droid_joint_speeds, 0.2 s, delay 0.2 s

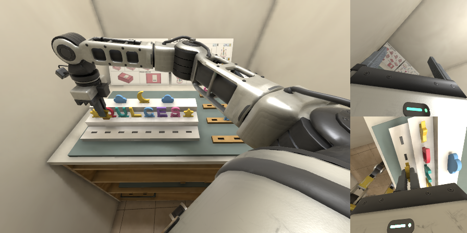R joints 92 15 -85 73 90 -91 5, 523 -39 144, 4 7 -100, 79 -61 -1, 9. L joints 142 21 -63 54 90 -73 52, 458 83 763, 83 -53 -14, -38 -74 56, 110. Torso joints 375. Base. Head -38 44. Camera 105 -51 432, 57 -44 -69, -62 -79 0

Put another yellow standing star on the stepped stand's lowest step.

[-0.16, -0.48, -0.04, -0.77, -0.11, 0.18, -0.29, 1.00, 0.00, -0.01, 0.00, 0.00, 0.00, 0.00, 0.00, 0.00, 0.000, 0.000, 0.000, 0.00, 0.00, 0.00]
